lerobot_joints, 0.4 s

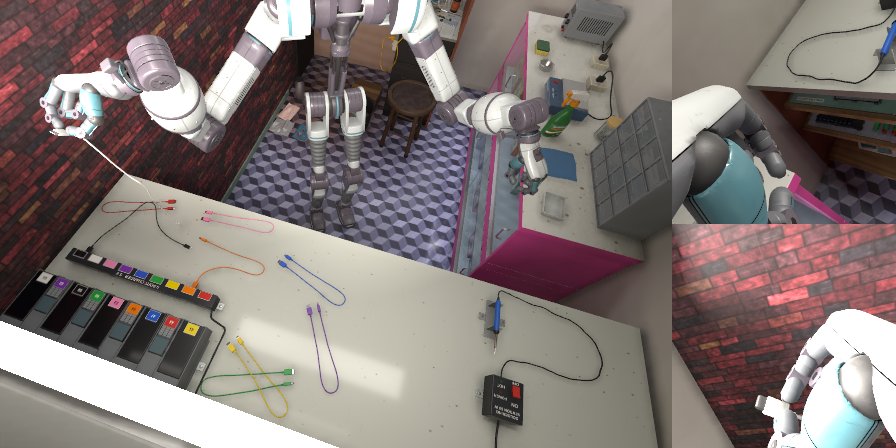R joints 43 42 17 114 -33 -115 85, 502 -753 550, 53 -58 -62, -64 -75 16, 1, tips 24 43 134, 27 73 135, 9 56 79. L joints 24 31 11 113 21 -97 18, 621 482 202, 0 1 -100, -94 -34 -1, 2, tips 24 -42 133, 27 -75 135, 9 -54 93. Torso joints 568. Base. Camera 1146 -322 1102, -48 15 -86, 22 97 5
{"right_j1.pos": 42.5, "right_j2.pos": 41.8, "right_j3.pos": 17.0, "right_j4.pos": 114.2, "right_j5.pos": -32.7, "right_j6.pos": -114.6, "right_j7.pos": 84.9, "right_grip.pos": 1, "right_thumb_x.pos": 24.4, "right_thumb_y.pos": 42.9, "right_thumb_z.pos": 133.5, "right_index_x.pos": 27.2, "right_index_y.pos": 73.3, "right_index_z.pos": 135.1, "right_middle_x.pos": 9.0, "right_middle_y.pos": 55.8, "right_middle_z.pos": 78.9, "left_j1.pos": 23.7, "left_j2.pos": 31.4, "left_j3.pos": 10.5, "left_j4.pos": 113.0, "left_j5.pos": 20.5, "left_j6.pos": -96.8, "left_j7.pos": 17.9, "left_grip.pos": 2, "left_thumb_x.pos": 23.9, "left_thumb_y.pos": -41.7, "left_thumb_z.pos": 132.9, "left_index_x.pos": 26.9, "left_index_y.pos": -74.9, "left_index_z.pos": 135.5, "left_middle_x.pos": 9.0, "left_middle_y.pos": -54.0, "left_middle_z.pos": 92.8, "t1.pos": 567.8, "forward.pos": 0.0, "left.pos": 0.0, "turn_left.pos": 0.0}

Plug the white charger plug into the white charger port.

{"right_j1.pos": 42.5, "right_j2.pos": 41.8, "right_j3.pos": 16.9, "right_j4.pos": 114.3, "right_j5.pos": -32.7, "right_j6.pos": -114.6, "right_j7.pos": 85.0, "right_grip.pos": 0, "right_thumb_x.pos": 25.6, "right_thumb_y.pos": 55.6, "right_thumb_z.pos": 127.4, "right_index_x.pos": 29.0, "right_index_y.pos": 62.8, "right_index_z.pos": 129.5, "right_middle_x.pos": 9.0, "right_middle_y.pos": 55.9, "right_middle_z.pos": 78.7, "left_j1.pos": 23.7, "left_j2.pos": 31.4, "left_j3.pos": 10.5, "left_j4.pos": 113.0, "left_j5.pos": 20.5, "left_j6.pos": -96.8, "left_j7.pos": 17.9, "left_grip.pos": 2, "left_thumb_x.pos": 23.8, "left_thumb_y.pos": -41.5, "left_thumb_z.pos": 132.9, "left_index_x.pos": 26.1, "left_index_y.pos": -74.9, "left_index_z.pos": 134.8, "left_middle_x.pos": 9.0, "left_middle_y.pos": -54.0, "left_middle_z.pos": 93.4, "t1.pos": 567.8, "forward.pos": 0.1, "left.pos": -0.1, "turn_left.pos": 0.0}
